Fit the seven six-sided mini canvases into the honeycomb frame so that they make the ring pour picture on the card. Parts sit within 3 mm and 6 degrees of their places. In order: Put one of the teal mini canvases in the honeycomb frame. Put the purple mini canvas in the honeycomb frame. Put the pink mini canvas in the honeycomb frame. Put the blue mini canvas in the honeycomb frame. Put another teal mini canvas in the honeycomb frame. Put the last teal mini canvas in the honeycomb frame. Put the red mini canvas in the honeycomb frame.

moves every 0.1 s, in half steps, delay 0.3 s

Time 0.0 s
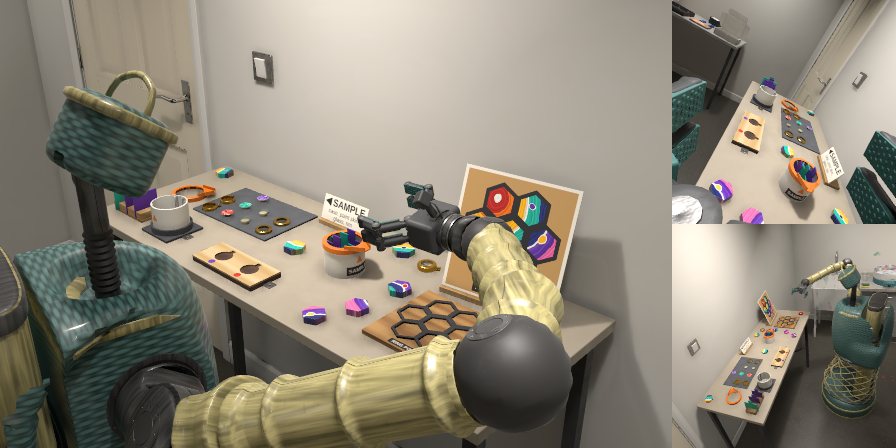C525 R523643566434506574572478566112e543615406

hold
B500500497
B500500491
B500500482
B500500472
B500500463
B500500455
R500500498 B500500447
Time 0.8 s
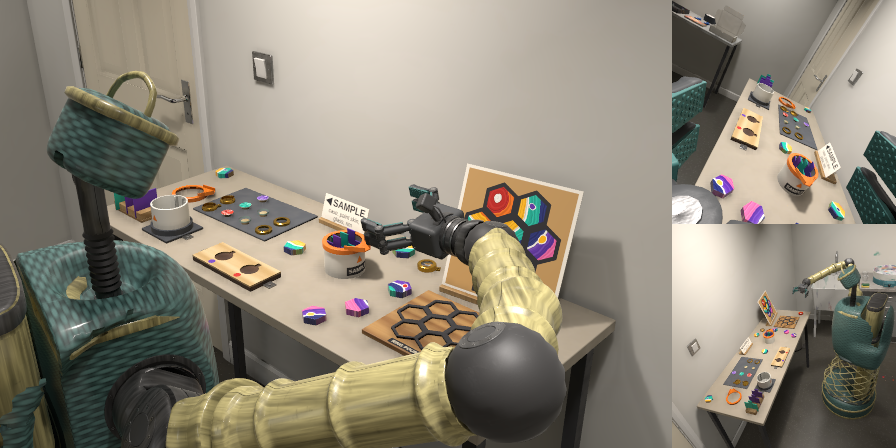C525 R525643561436506577574478563112e540615403

B500500440
B500500434
R498498500 B500500429
B500500424
B500500421
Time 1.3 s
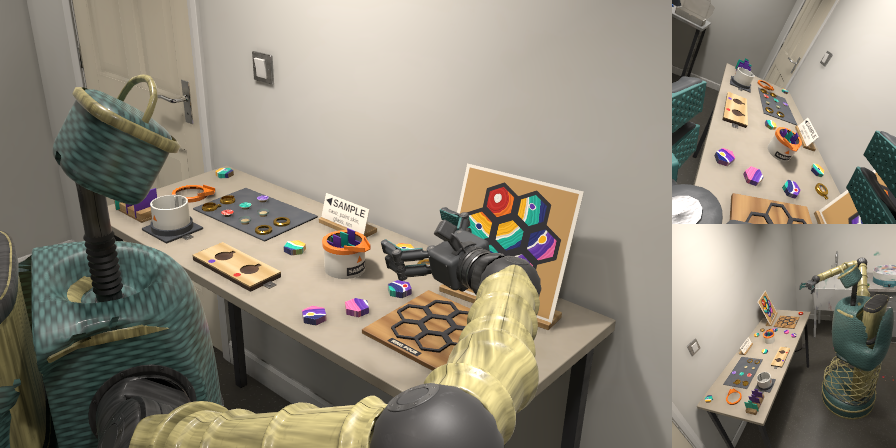C525 R535643536452506588585478548112e520615379

R500500500 B500500419
B500500417
B500500418
B500500419
B500500422
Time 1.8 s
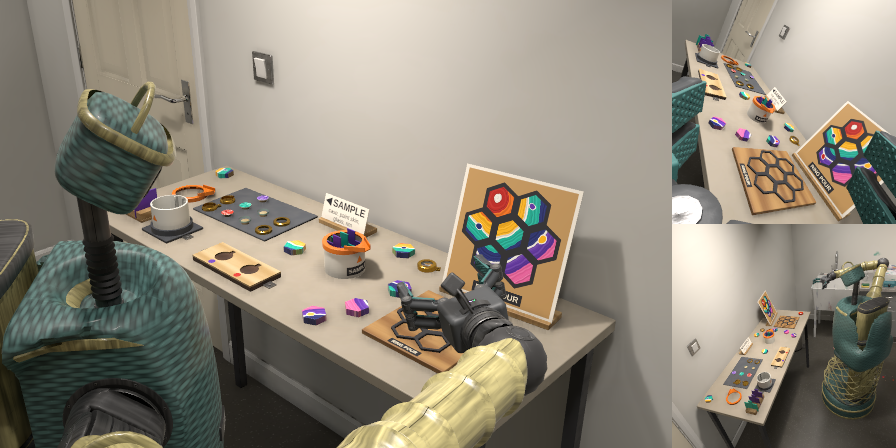C525 R539643495480506598595478521112e481615350

B500500425
B500500429
B500500434
B500500441
B500500447
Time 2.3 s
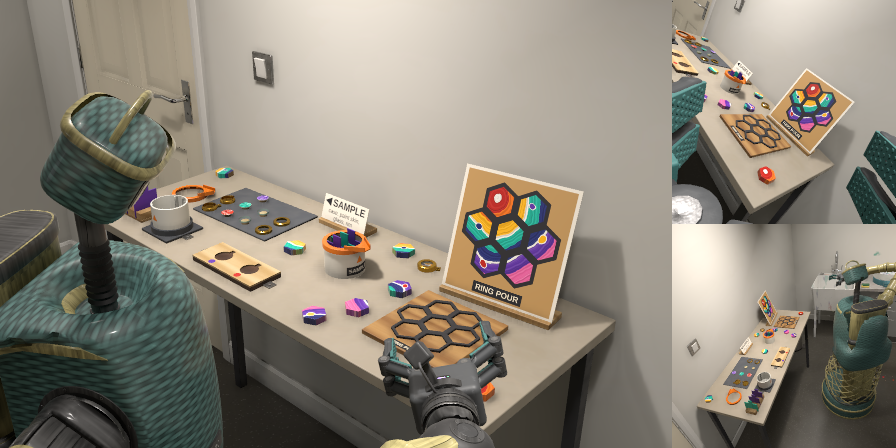C525 R532643455509506599597478492112e433615333

B500500455
R500500504 B500500464
R502500504 B500500473
B500500482
R502500502 B500500491
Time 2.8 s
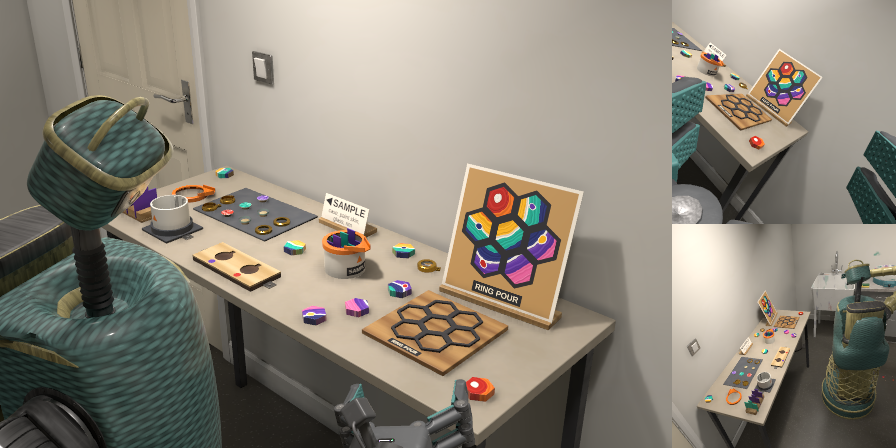C525 R520642430529506596594478473112e397615330

R502500504 B497500497
B491500500
B483500501
B475500501
B468500501
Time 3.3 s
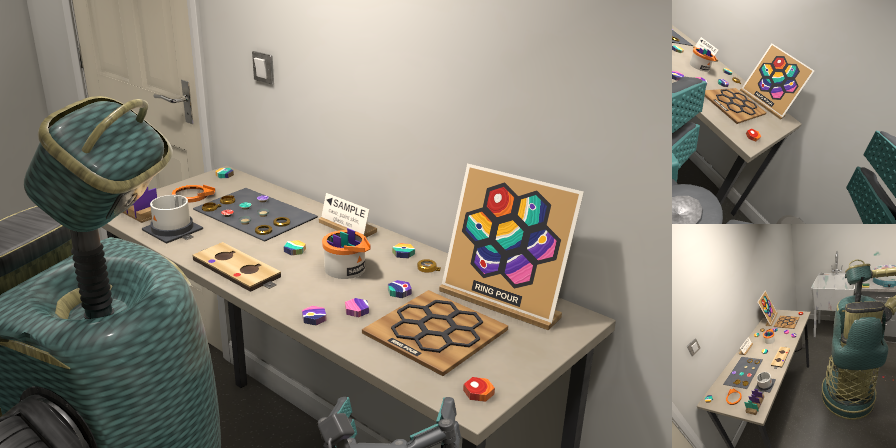C525 R517643425533506594592478469112e386615331

B461500501
B453500501
R498498502 B447500501
B443500501
B438500501
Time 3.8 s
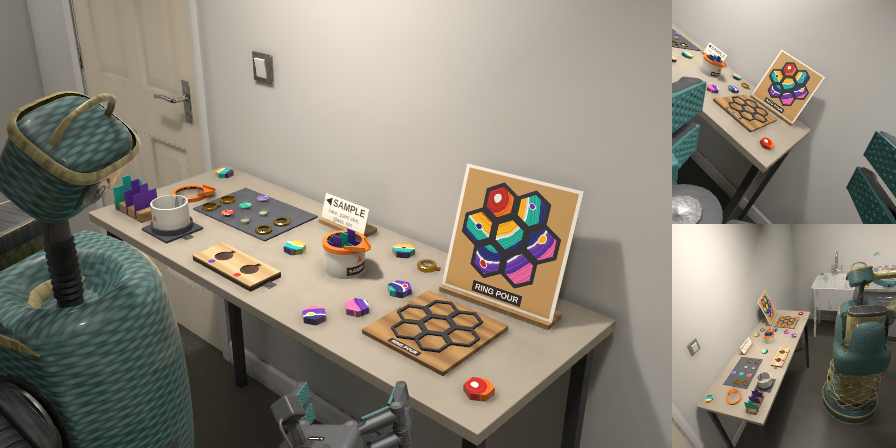C525 R502643434533506594592478469112e374615338

B434500501
B431500501
B429500501
B428500501
B428500501
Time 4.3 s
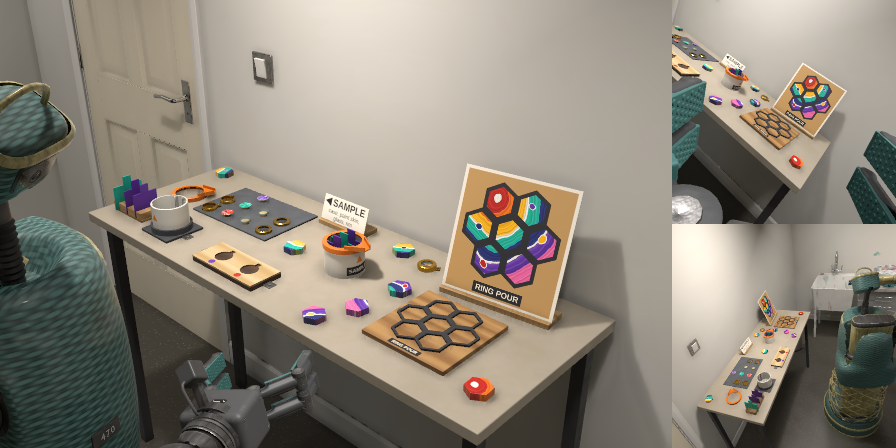C525 R474643450533506594593478469112e347615354

B429500501
B431500501
B434500501
B438500501
B443500501
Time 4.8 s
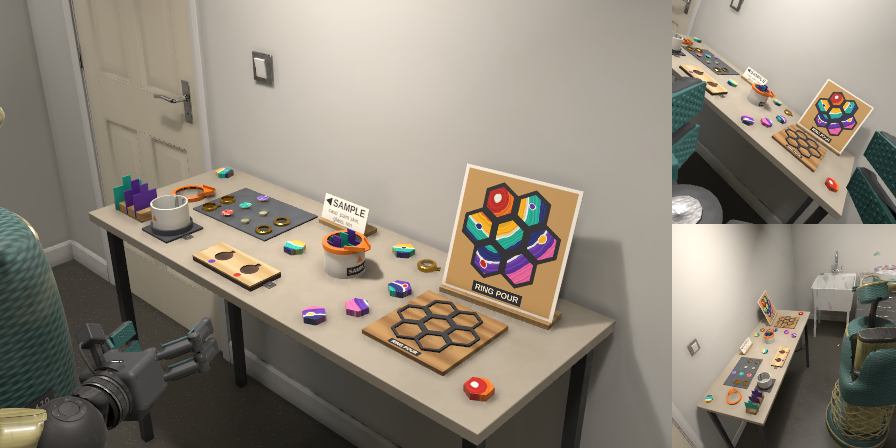C525 R440642470533506594593478470112e314615373

B449500501
B454500501
B461500500
B468500500
B476500500
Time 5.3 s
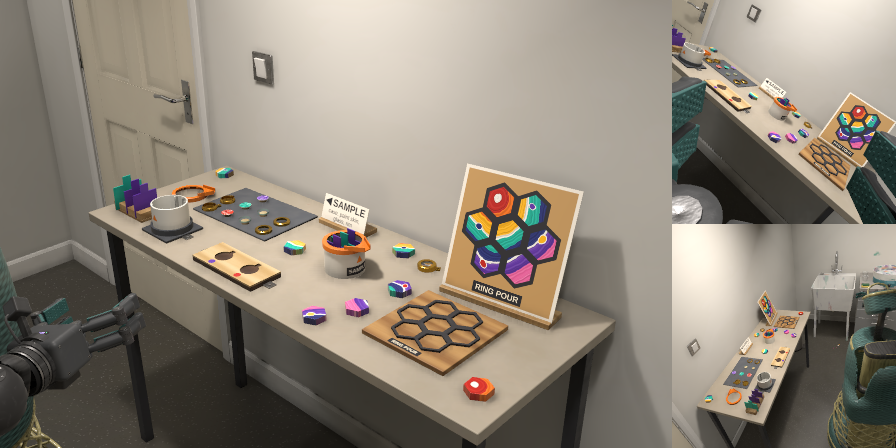C525 R414642486532506594593478470112e287615389

B484500500
B492500500
B498500502
B500500508
B500500515
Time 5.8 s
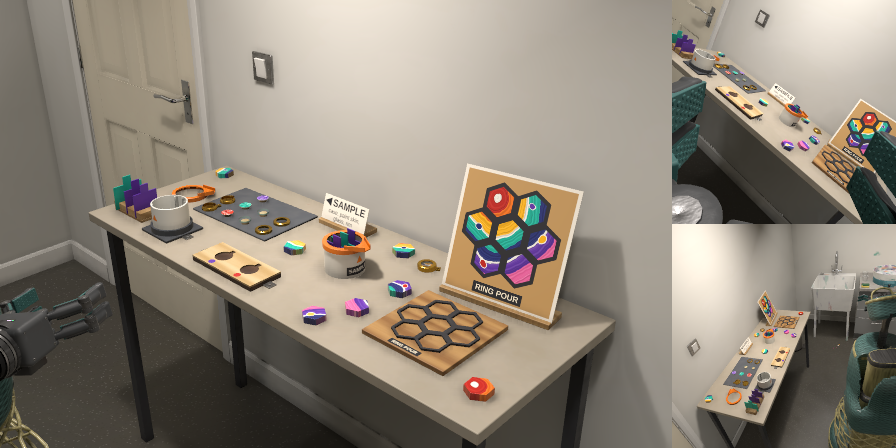C525 R402642493532506594593478470112e273615397

B501500522
R502500504 B501500529
B500500536
B500500542
B500500548
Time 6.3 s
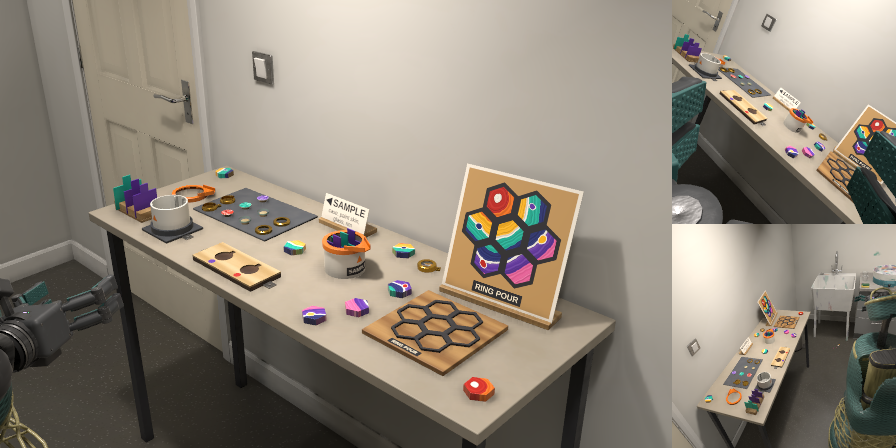C525 R405642499527506596594478475112e280615397

B500500554
R502500502 B500500560
B500500565
B500500569
B500500572
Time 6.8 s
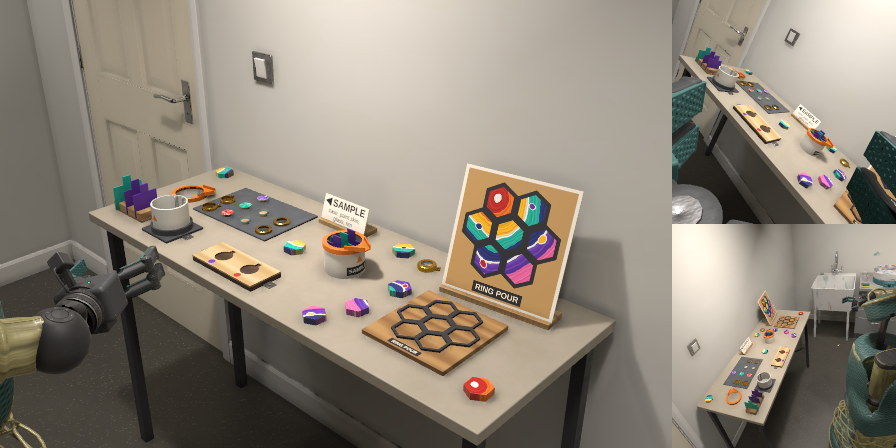C525 R416643521510506599597478492112e308615398

R498498502 B500500577
B500500579
B500500582
R500500502 B500500583
B500500585
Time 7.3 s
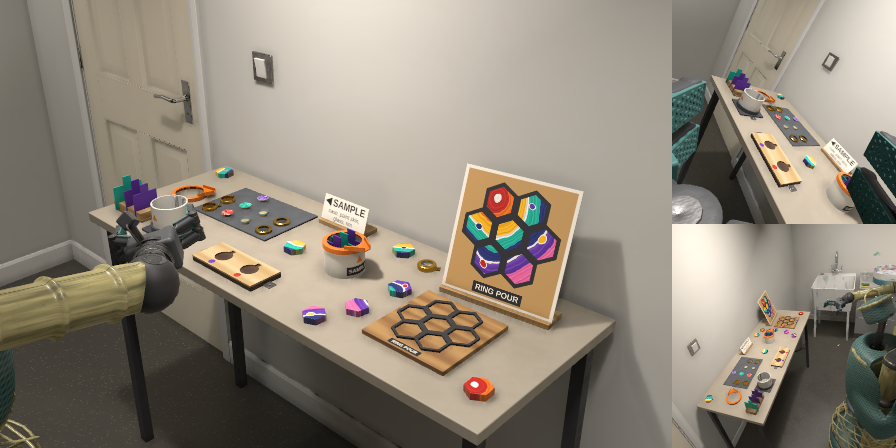C525 R423642558483506598596478518112e351615410

B500500586
B500500585
R498500502 B500500584
B500500583
B500500581
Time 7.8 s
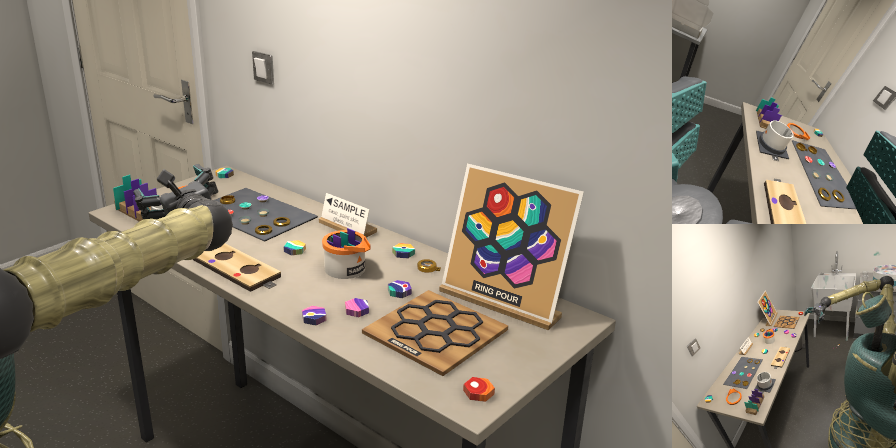C525 R419642602453506588585478547112e397615439

B500500578
B500500575
B500500571
B500500568
B500500563
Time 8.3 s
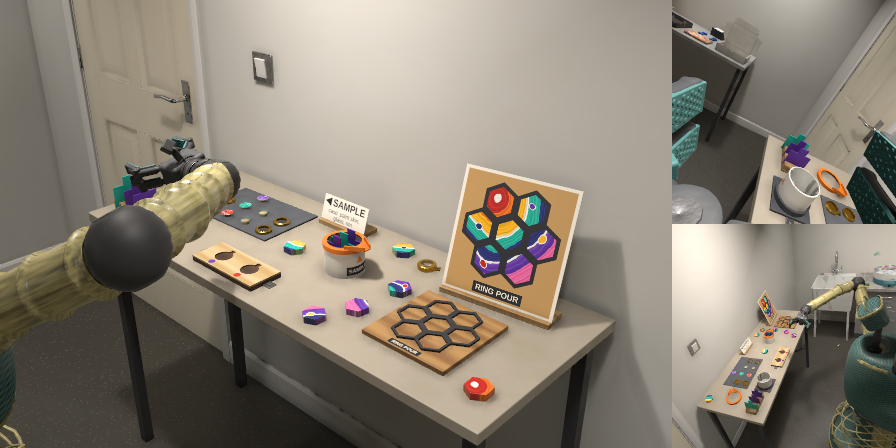C525 R402643641429506570567478571112e430615479

B500500558
R500498498 B500500552
B500500546
B500500540
R500500500 B500500533
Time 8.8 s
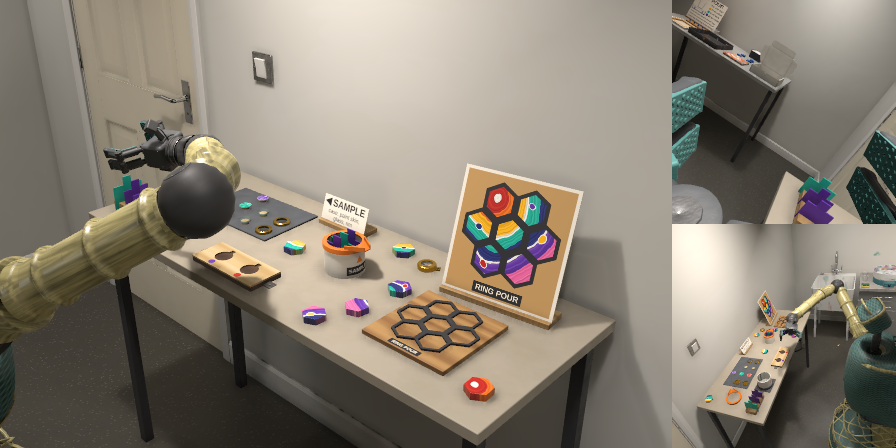C525 R381643667414506551549478584112e447615517

B500500526
R500500498 B500500520
B500500513
hold
hold
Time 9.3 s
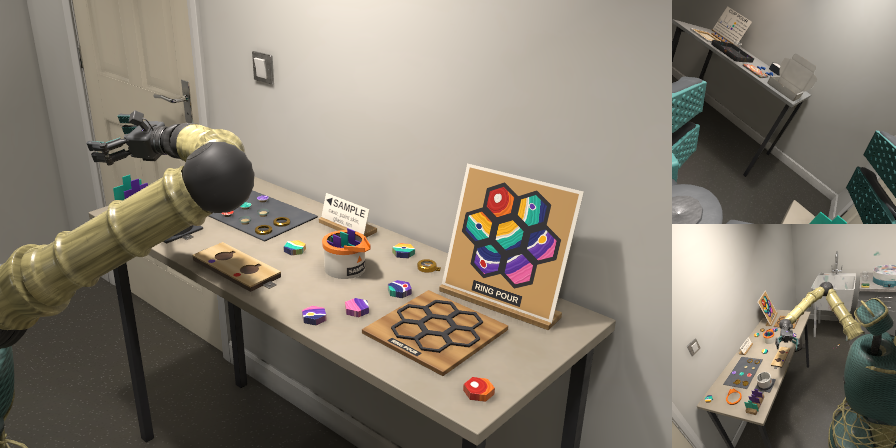C525 R367642678408506540537478590112e452615541

hold
R510506522498504500460 B500500500
R524512546498510498460
R536520572496516496460
R542526586496520496474
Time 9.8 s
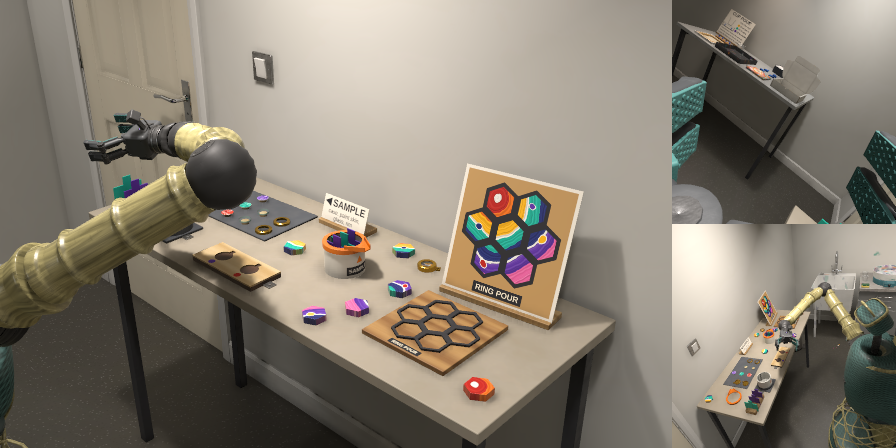C525 R366643679408506538536478590112e453615544

R544528594494522496500
R544530596494524496500
R544530596494526496500
R542530596492528496500
R542532596492528496500
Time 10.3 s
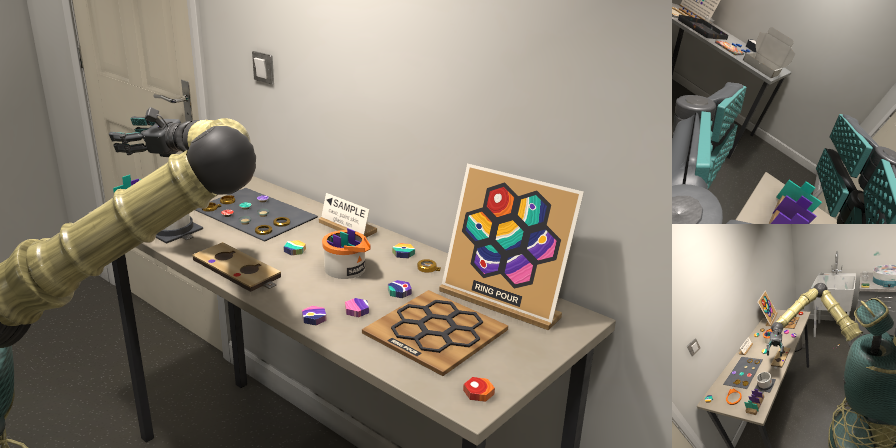C525 R376649700415511552549480585068e452613555

R540532596492528496500
R540534598490530496500
R538534598490532494500
R536534596490534494500
R536536598490534496500
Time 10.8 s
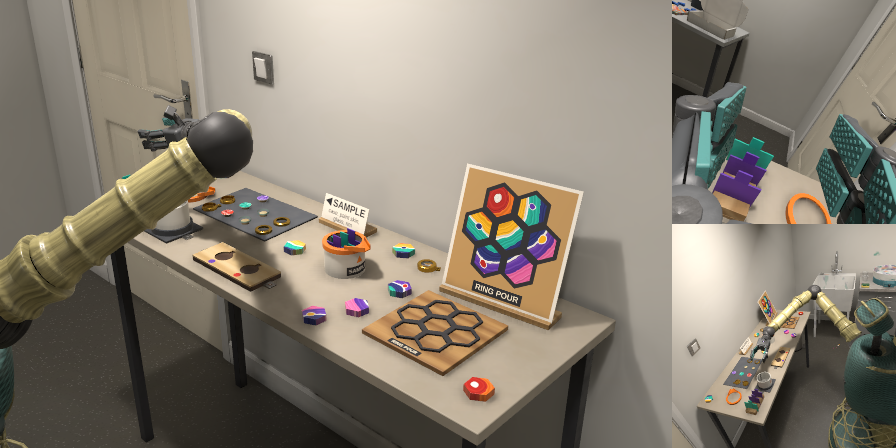C525 R388657726430518570568484572068e449612571

R536538598490534498500
R534538598488536498500
R530538598488538498500
R528538598486538498500
R528540596486538498500
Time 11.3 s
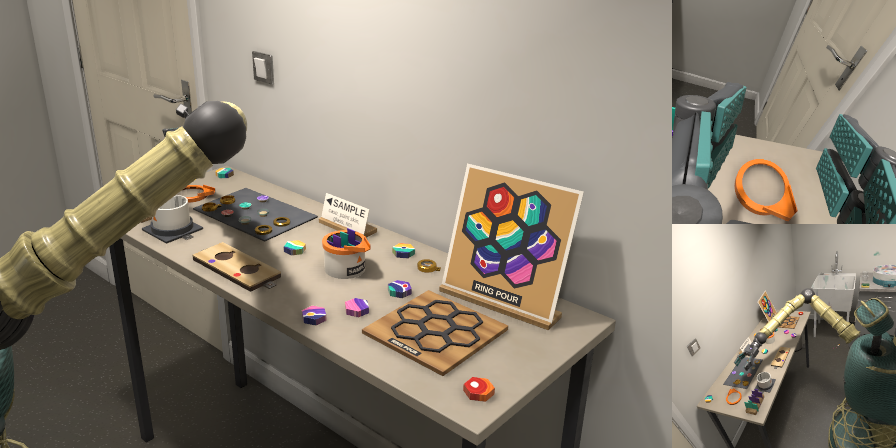C525 R398667753454528584585488551068e445612590

R524540594486538498500
R522540590486540500500
R518540588486540502500
R516542586486538502500e412494596
R514542584486538502500e390488602
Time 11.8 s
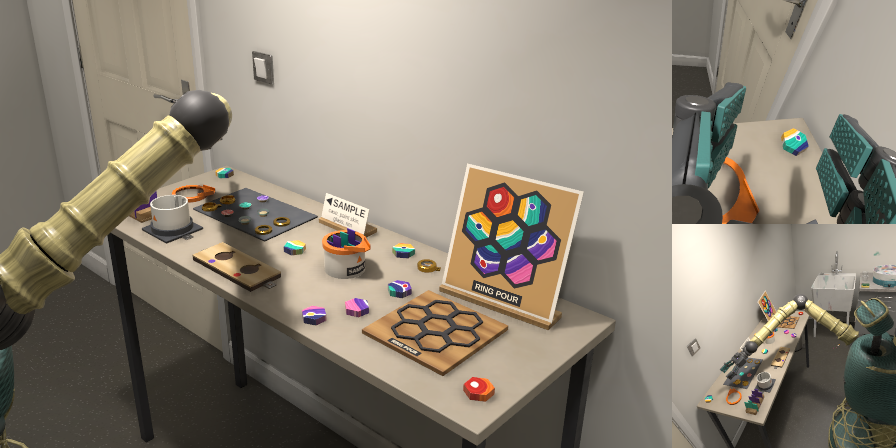C525 R406677778483540590597492521068e434613612

R510540580486538504500
R510538576486540504500
R508538572486540504500
R506542568488538506500
R502546566488536508500
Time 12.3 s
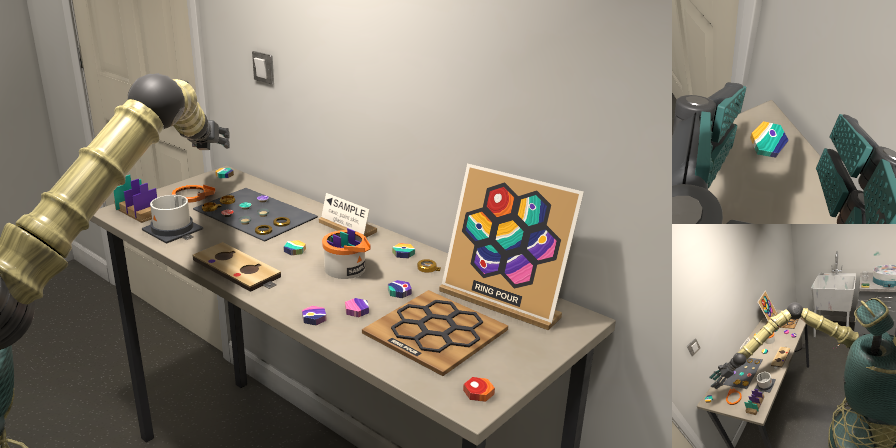C525 R410688801512551585599496489068e408611638

R496546560488536508500
R494542546490528506500
R494536530494520504500
R498520514498512502500
hold
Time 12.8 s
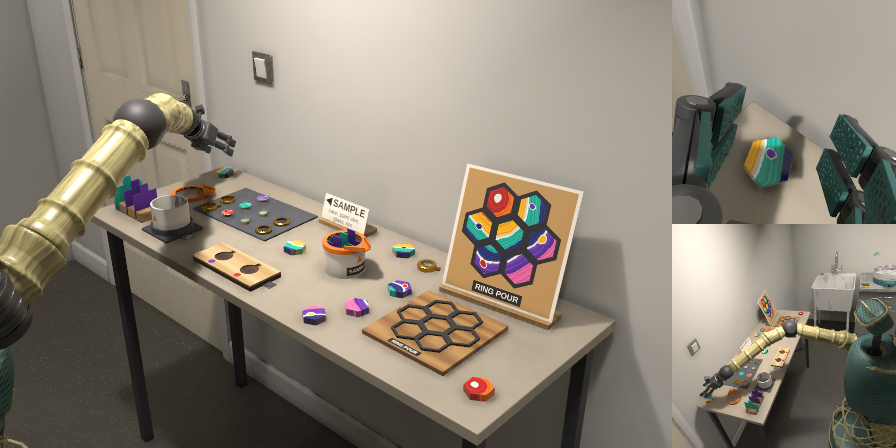C525 R411699817532562572592500460068e392630659

hold
hold
R510506496
R518512494
R516536494
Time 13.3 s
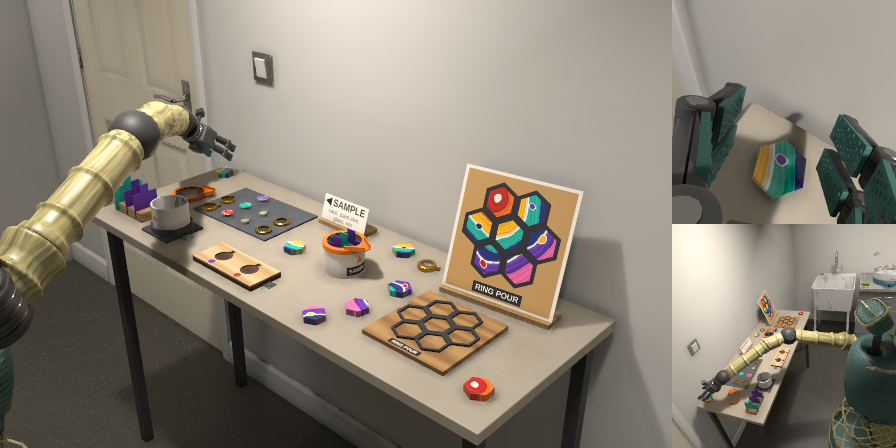C525 R410704821537564567587500451068e387639665

R508558496
R502554500
R502530500
hold
hold
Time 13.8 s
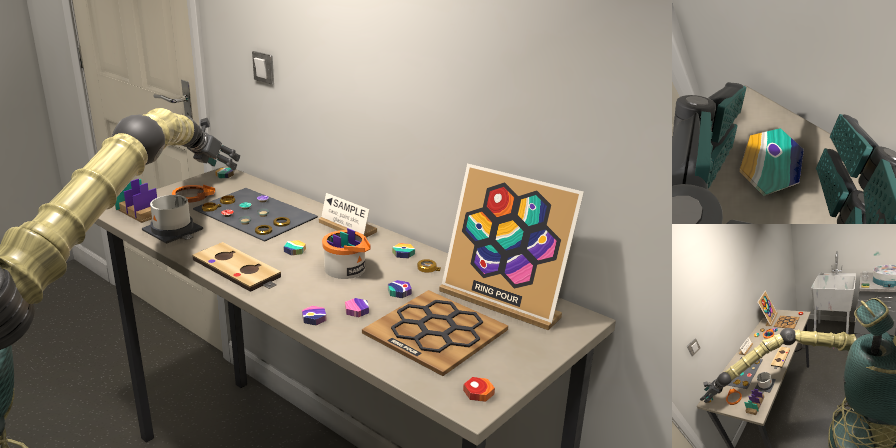C525 R413711820537564567587500451068e389641665

R498500500
hold
hold
R500500500
R500500500500500500476
hold
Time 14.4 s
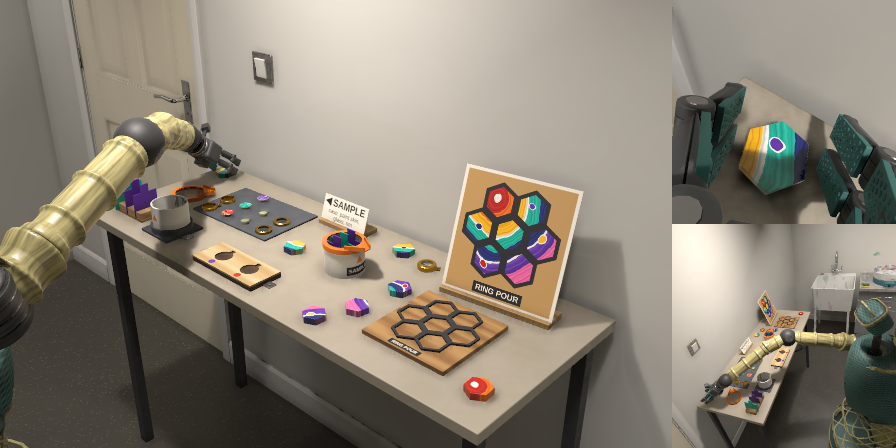C525 R413715820537564567587500451068e389643666

hold
hold
R500492500
R500476500500500500492
R508462486
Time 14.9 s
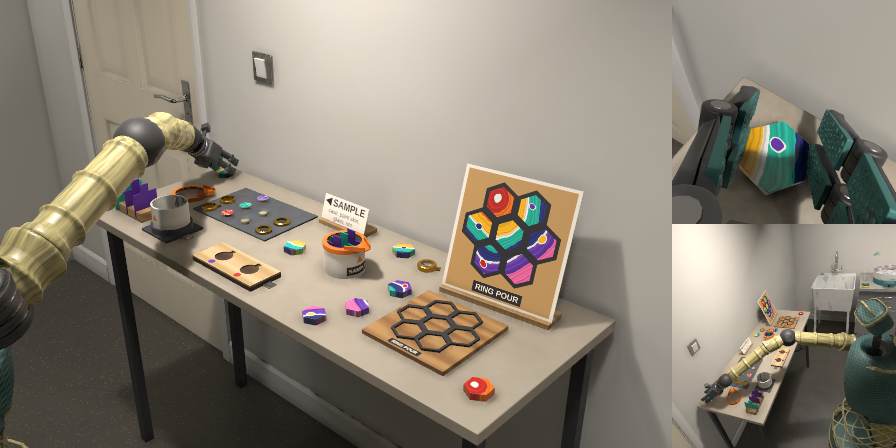C525 R413715820537564567587500451049e389643666

R524460462
R544462438
R556470422e540416442
R560476412e540418438
R560478410498502500500
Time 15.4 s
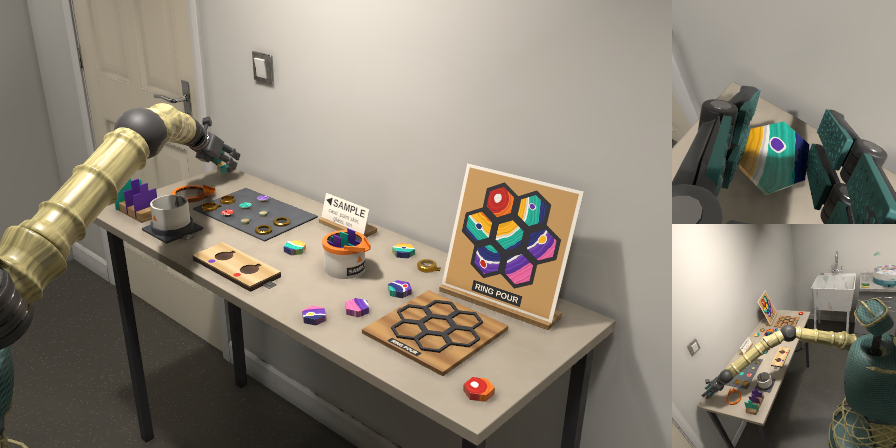C525 R417708814538564567587500451049e391636663

R562480408
R564484408
R564486408
R562486410498502500500
R564486408e530452434
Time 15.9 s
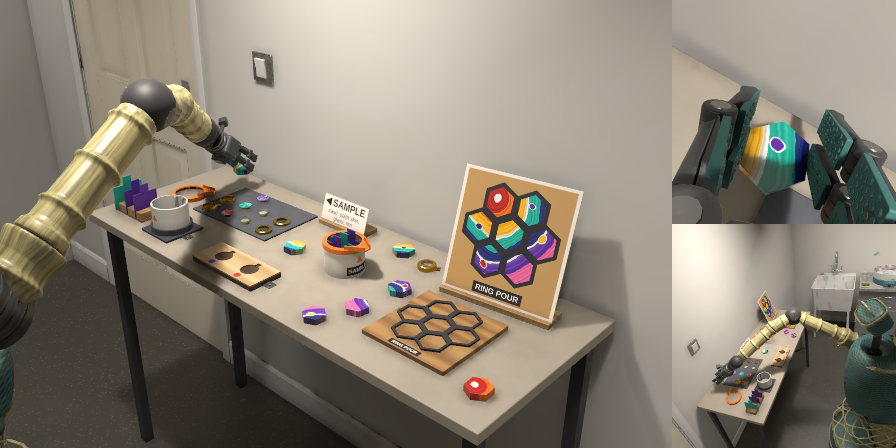C525 R431702794538564567587500451049e402615646

R562488408500502500500
R562488410500502500500
R564490410498504500500
R564490408
R562490408
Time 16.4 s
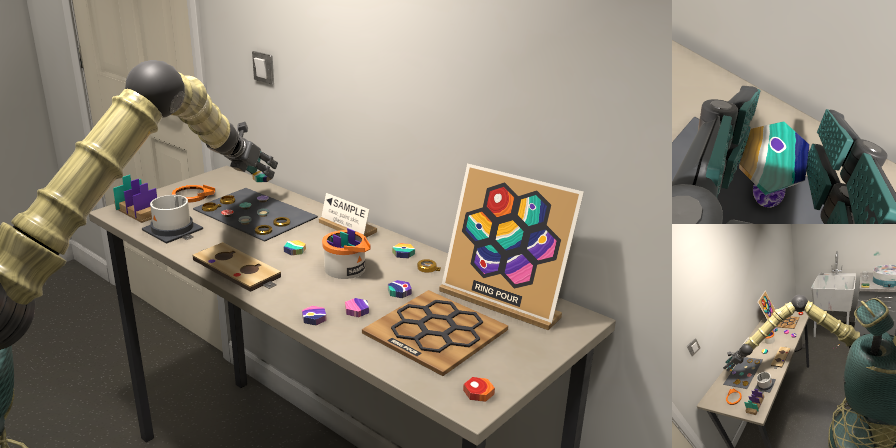C525 R450698766539564567586500450049e411602627

R560490410500502502500
R562492410500504502500e532482426
R562492410500504500500
R562490410
R562492410498504500500
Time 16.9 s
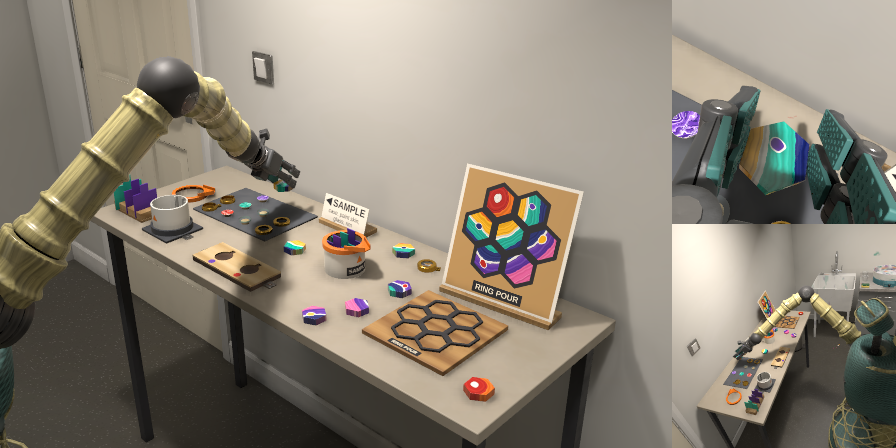C525 R467696742540564566585500448049e422595606

R562494410
R562494410500504500500
R562494410500504500500e516492428
R562494410
R560494410498504500500
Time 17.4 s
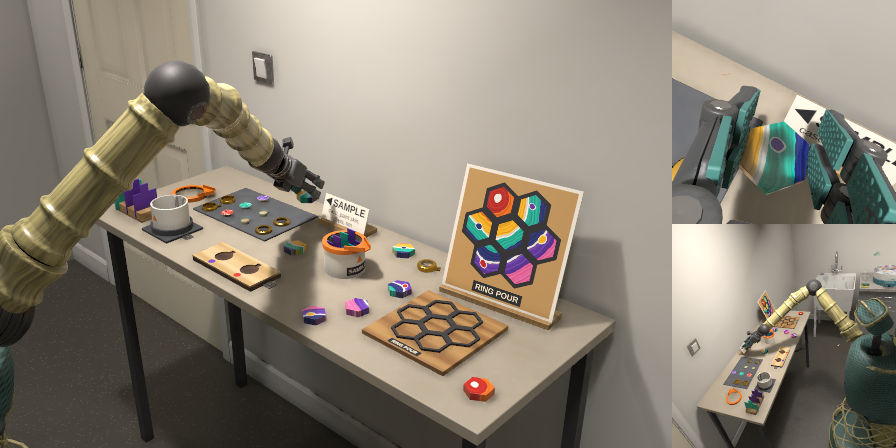C525 R483694717542564564584500445049e430592585

R562494410498506500500
R562496410
R562496410500504500500e496488450
R562496410500506500500e490486458
R562498410e478478480
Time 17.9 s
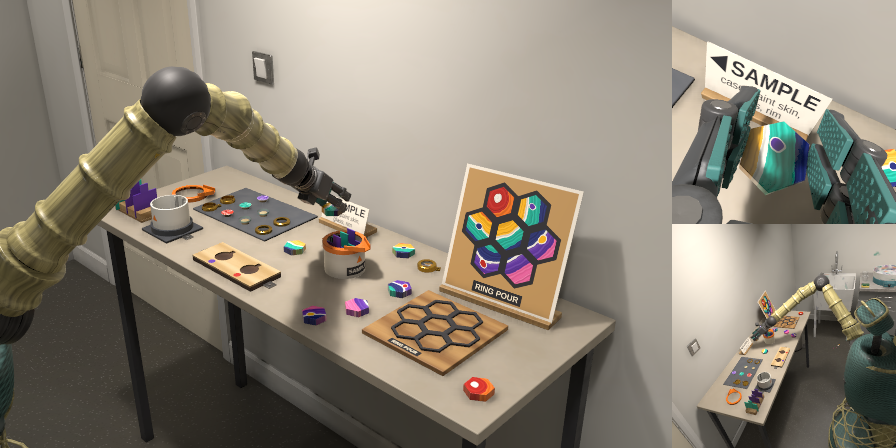C525 R501692693544564563582500443049e433590566

R560498412498504498500e464468506
R560496410498506498500e460464524
R560498410498506500500
R562500410500506500500
R562504410500506500500
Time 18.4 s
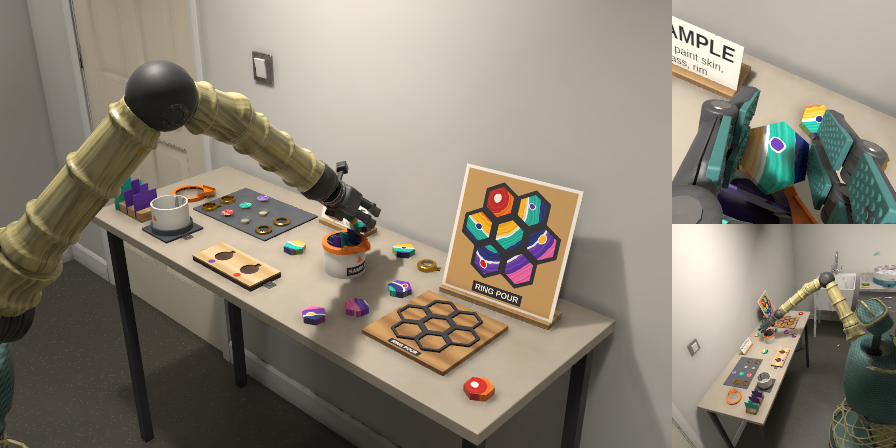C525 R518692668546564562580500440049e429585558

R564504408500506500500
R562502412498506500500
R560502412498506500500
R562504412500506498500
R562510408500506498500
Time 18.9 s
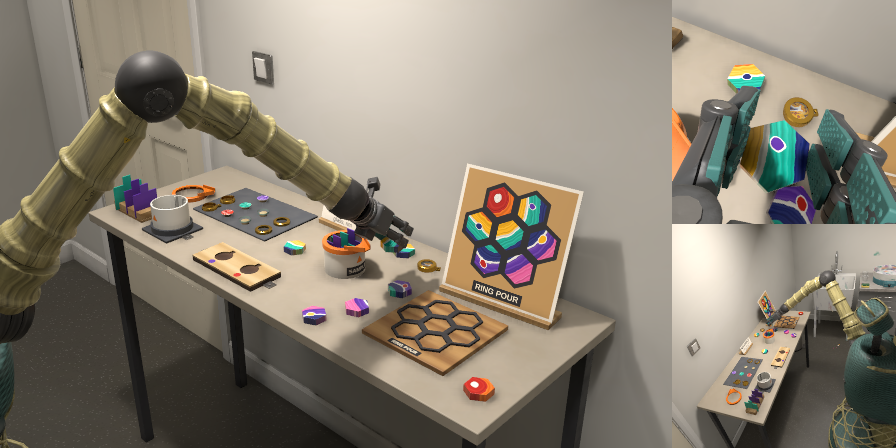C525 R535693643549564559577501436049e425581559

R562512408500506500500
R560512412500506500500
R560516414500506500500
R560522412500508498500
R560534414500508500500e534538476
